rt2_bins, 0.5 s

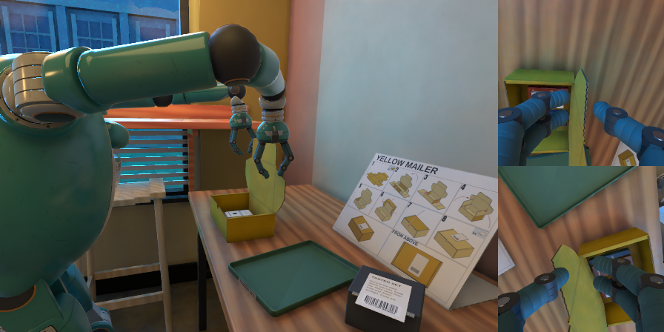R 543 -201 226, 9 4 -99, -89 46 -6, 24, tips 0 -21 146, 12 20 147, -12 20 147. L 624 115 240, 10 -15 -98, 98 -14 12, 24, tips 0 21 145, 12 -20 147, -12 -20 147. Base. Camera 84 -851 401, 49 85 -20, 87 -50 3

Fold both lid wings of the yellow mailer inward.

0 145 119 138 130 111 181 208 128 128 128 128 128 128 128 128 128 129 128 128 128 128 125 206 128 128 128 128 128 128 128 128 128 128 128 128
